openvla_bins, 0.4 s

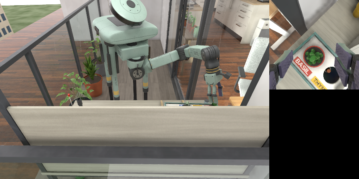R 449 41 922, 30 90 31, -73 42 -53, 72. Base. Camera 807, -3 -80 -59

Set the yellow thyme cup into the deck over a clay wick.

148 139 103 124 175 161 154 128 128 128
